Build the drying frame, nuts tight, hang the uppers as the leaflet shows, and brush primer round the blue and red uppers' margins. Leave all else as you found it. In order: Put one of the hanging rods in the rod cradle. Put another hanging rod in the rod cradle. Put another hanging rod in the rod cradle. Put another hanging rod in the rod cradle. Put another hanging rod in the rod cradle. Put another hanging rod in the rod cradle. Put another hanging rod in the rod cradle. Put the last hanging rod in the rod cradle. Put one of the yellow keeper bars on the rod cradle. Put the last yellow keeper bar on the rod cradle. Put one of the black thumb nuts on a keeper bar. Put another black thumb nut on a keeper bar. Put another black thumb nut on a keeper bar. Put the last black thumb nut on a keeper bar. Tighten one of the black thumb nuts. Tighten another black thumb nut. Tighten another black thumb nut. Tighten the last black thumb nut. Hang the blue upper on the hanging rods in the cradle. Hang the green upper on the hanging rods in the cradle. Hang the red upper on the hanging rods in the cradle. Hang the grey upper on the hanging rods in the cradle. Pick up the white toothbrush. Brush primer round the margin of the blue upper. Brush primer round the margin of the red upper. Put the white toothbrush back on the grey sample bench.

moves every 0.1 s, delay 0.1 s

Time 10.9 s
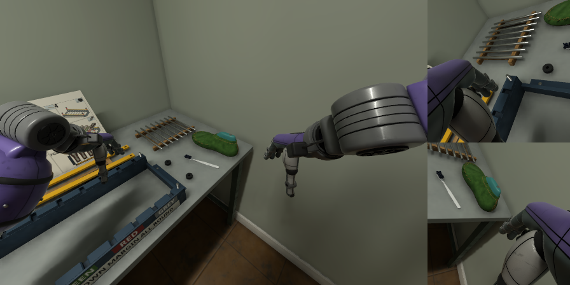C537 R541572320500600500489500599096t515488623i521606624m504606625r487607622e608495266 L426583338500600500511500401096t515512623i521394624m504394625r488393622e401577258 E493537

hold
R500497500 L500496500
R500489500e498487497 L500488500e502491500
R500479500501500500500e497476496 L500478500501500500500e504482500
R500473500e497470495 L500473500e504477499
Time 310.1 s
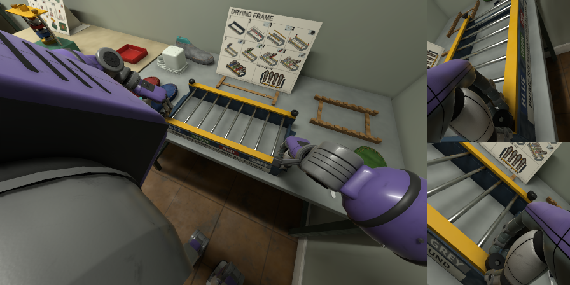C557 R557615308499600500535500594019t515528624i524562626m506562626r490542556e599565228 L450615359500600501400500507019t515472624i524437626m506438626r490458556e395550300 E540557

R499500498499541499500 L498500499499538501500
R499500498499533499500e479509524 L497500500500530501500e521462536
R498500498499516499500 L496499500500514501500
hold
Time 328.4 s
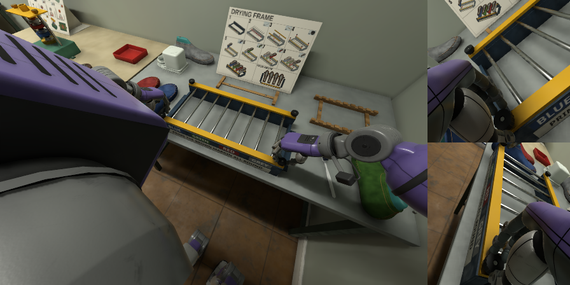C557 R557615309500600501424499565016t510529624i524561625m506560625r489543556e605549229 L450615359500600500452500412030t516476625i524431626m506431626r490460566e392562280 E540557

L501499499500450500500
L500499499500449500500
L500499499501453501500
L500499500501470501500
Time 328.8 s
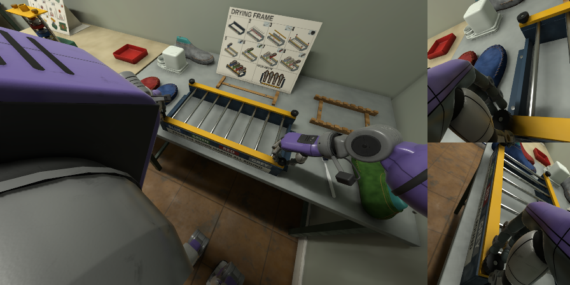C557 R557615309500600501424499565016t510529624i524561625m506560625r489543556e605549229 L450615359501600499523499403030t515476625i524431626m506431626r490460566e402577282 E540557

hold
hold
hold
hold
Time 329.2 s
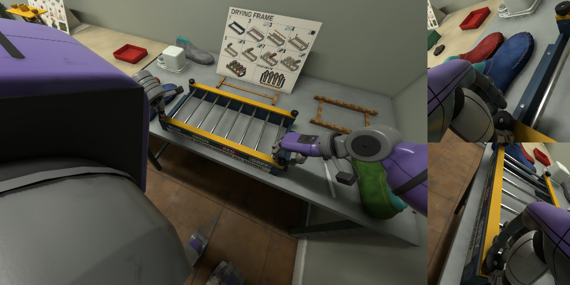C557 R557615309500600501424499565016t510529624i524561625m506560625r489543556e605549229 L450615359500600501548501412030t515476625i524431626m506431626r490460566e408581286 E540557

L500500499
L500500498
L500500497
hold
hold
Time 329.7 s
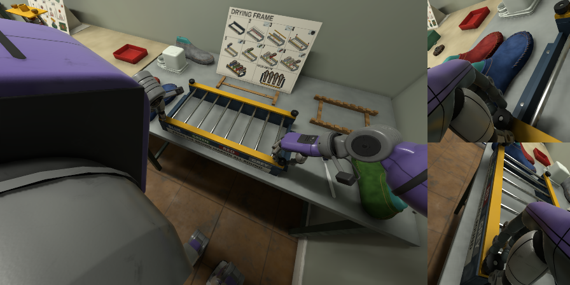C557 R557615309500600501424499565016t510529624i524561625m506560625r489543556e605549229 L450615359500600500548500412030t515476625i524431626m506431626r490460566e407581286 E540557

hold
Lt500494500i500506500m500505500
hold
Lt500494500i500506500m500506500
Lt500495500i500500499m500501500
Lt500496499i499504499m500503499
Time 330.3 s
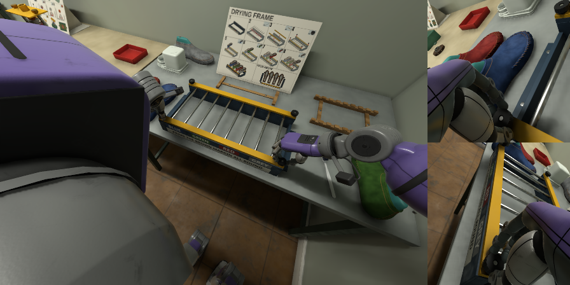C557 R557615309500600501424499565016t510529624i524561625m506560625r489543556e605549229 L450615359500600500548500412022t515471625i524434626m506435626r490460566e407581286 E540557

Lt501491497i499507498m500505498r500500498
Lt501489496i499508498m500506497r500500497
Lt501492498m500505498
Li499506498r500500497
Lt501492498r500500497
Lt501490497
L500500499499502500500t501492498i499506499m500504499r500500497
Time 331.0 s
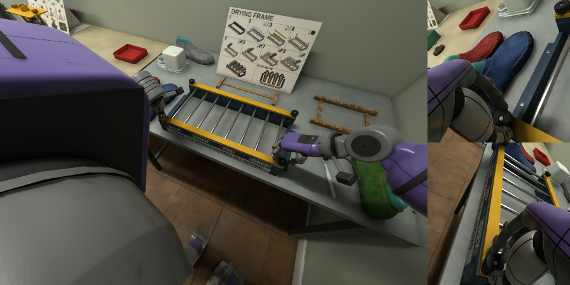C557 R557615309500600501424499565016t510529624i524561625m506560625r489543556e605549229 L450615359500600500548500412020t515471624i524435625m506436625r490460562e407581286 E540557

L500500499500503500500
Lt501492498r500499497
L500500499500500500500t501490497i499508498m500505498
Lt501489497r500499498
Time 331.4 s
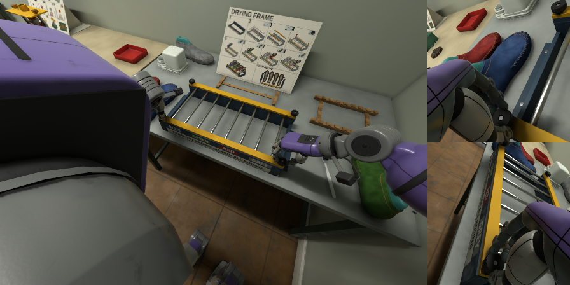C557 R557615309500600501424499565016t510529624i524561625m506560625r489543556e605549229 L450615359500600500545500411020t515470624i524434626m506436626r490459558e407581285 E540557

Lt501488497m500506498r500499499
L500499500500506500500t502482494i498512496m500509496r500499499
L501499500500518500500t502477491i498514495m500511495r500499499
L501500500500526500500t502476491i498514495e481483488
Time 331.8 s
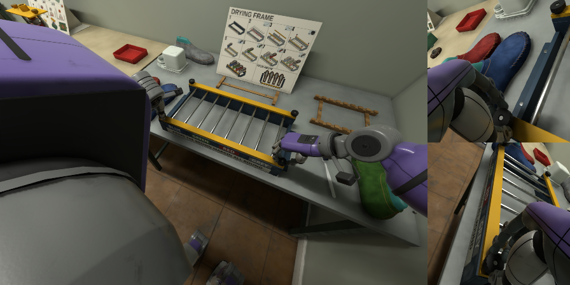C557 R557615309500600501424499565016t510529624i524561625m506560625r489543556e605549229 L450615359499600500543500410019t515470624i524435626m506436625r490458557e406580285 E540557

L501499499500528499500t501478492i498514496
L501499499500528499500t500477492
L502499499500529499500i497515496m499511496
L502499499500529500500
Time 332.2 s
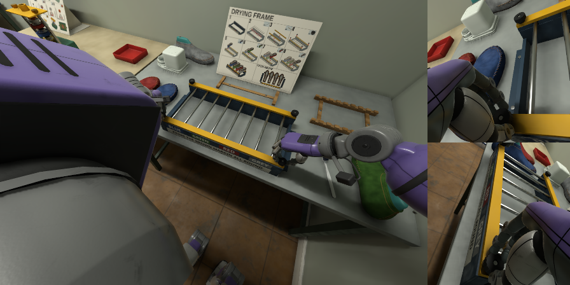C557 R557615309500600501424499565016t510529624i524561625m506560624r489543556e606549229 L450615359500600500505500400017t519469624i525435625m506437624r490457556e399573280 E540557

L502500498500529500500t495477491m500510496
L502500498500530499500
L502500498500529499500t491478491
L500499498500522500500t490479492i498513495m501512495e491477507
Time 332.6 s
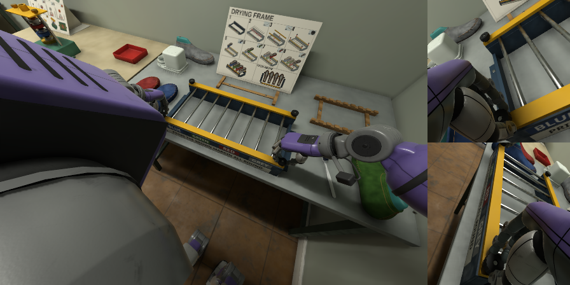C557 R557615308500600501424499565016t510529624i524561625m506560625r489543556e606549229 L451615359500600500463500407015t522467623i524437626m505436625r490457556e393564279 E540557

L499499499500512500500
Lt490481492i499509497m500515494
hold
hold
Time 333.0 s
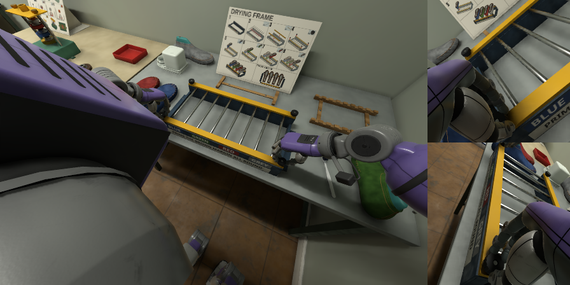C557 R557615309500600501424499565016t510529624i524561625m506560625r489543556e605549229 L451615358500600500445500416013t521466623i523441624m505435625r490457556e390558281 E540557

Rt510513497i498492497m500494498 Lt494490497i499503499m501508497
Rt500501500i500499500m500499500 Lt501500500i499500500m501500500
Rt500499500i500501500m500501500 Lt500501500i500499500m500499500
Rt501499500i500502500m500501499 L497500500t499501500i500499500m500499500
Rt502498500i500503500m500502499 Lt498502500i500499500m500498500
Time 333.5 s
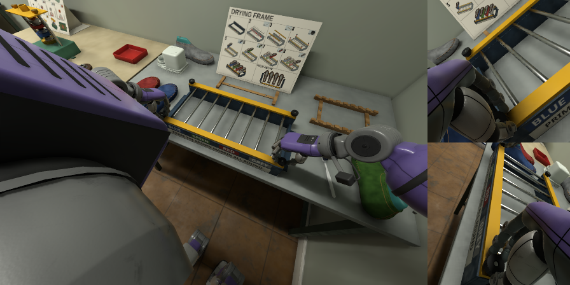C557 R557615308500600501424499565020t508527624i524562625m506562625r489543556e606549229 L451615359500600500445500416016t522467624i524439625m505433626r490457556e391558281 E540557

Rt502498500i500503500m500502500 Lt498503500i499498500m500498500
Rt504493500i500508500m500509500r500498504 Lt496509500i500492499m500494499r500501504
Rt505495500m500510500r500499505 Lt494510500i500490499r500501505
Rt504498500m501508500r501499505 Lt495507501i500490500m501497500r500501505
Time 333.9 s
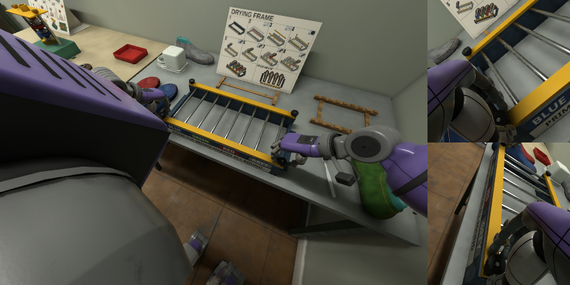C557 R556615308500600500424500565030t511523624i524568625m506568625r489542558e606549229 L451615359500600500445500416026t520473624i524433625m505429625r490458558e391558281 E540557

Rt503501500m501502500r501499506 Li500496501m501501500r500501506
Li500500501r500501505
Rr500499504 Li500502500m500501500r500501504
R500493500 L500493500i500502500
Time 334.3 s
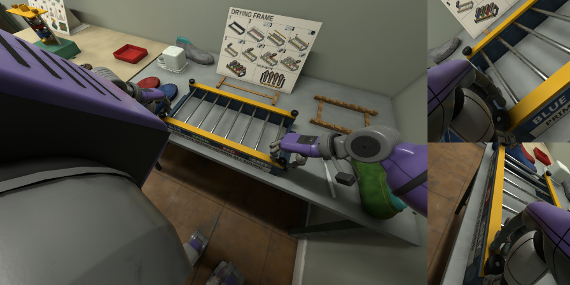C557 R556615308500600500424500565034t515522624i524571625m507572625r490541564e606549229 L451615359500600500445500416035t516478625i524427625m506429625r490459565e391558281 E540557

R500480500e503486500 L500480500
R500471500r500500501 L500467500
R500469500 L501458500
R500477500 L500459500
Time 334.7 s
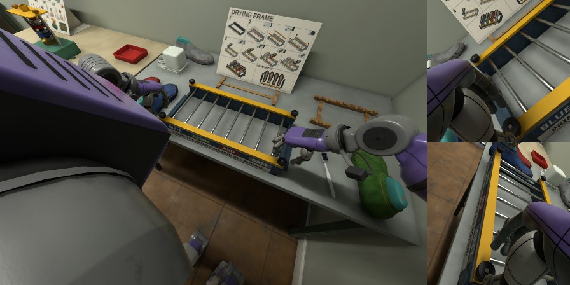C557 R556606308500600500424500565034t515522624i524571625m507572625r490540566e607544229 L451605359500600500445500416034t516478625i524429625m506428625r490460566e390556281 E540557

R501488500 L500464500
L500476500
L500489500
hold
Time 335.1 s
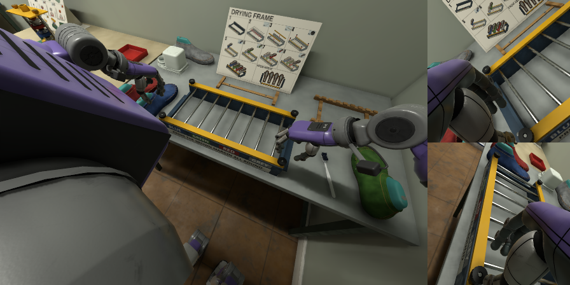C557 R557601308500600500424500565034t515522624i524571625m507572625r490540566e607542228 L451592359500600500445500416034t516478625i524429625m506428625r490460566e390554282 E540557

hold
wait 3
L501500501
hold
L500500501
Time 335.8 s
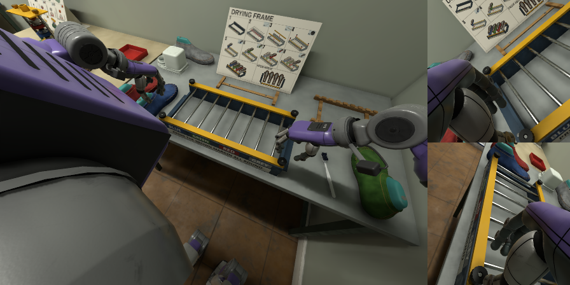C557 R557602308500600500424500565034t515522624i524571625m507572625r490540566e608542228 L451591359500600500445500416034t516478625i524429625m506428625r490460566e390554283 E540557

hold
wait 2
B502503500
B504507500
B506512500
